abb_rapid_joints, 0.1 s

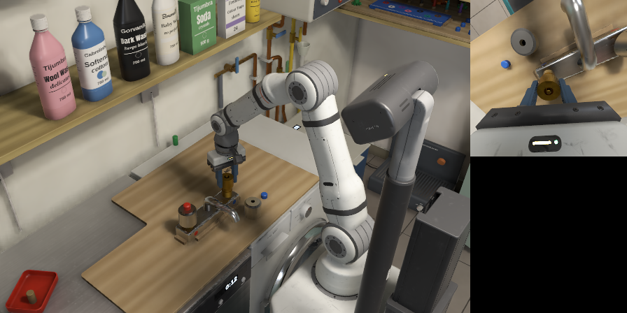R joints 5 19 116 0 46 -165, 510 -43 110, -1 0 -100, 35 94 0, 41. Torso joints 480. Base. Camera -306 886 1147, 51 -61 -61, -77 -64 0
MoveAbsJ [5.4,18.8,116.1,-0.1,45.6,-164.9], vmax, fine, tool0;
g_MoveTo 41.2;
Set_torso [480.4];
Set_base [0.0,0.0,0.0];

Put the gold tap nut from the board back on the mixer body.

MoveAbsJ [5.4,19.3,116.3,-0.1,44.8,-164.9], vmax, fine, tool0;
g_MoveTo 31.2;
Set_base [0.1,0.0,0.0];
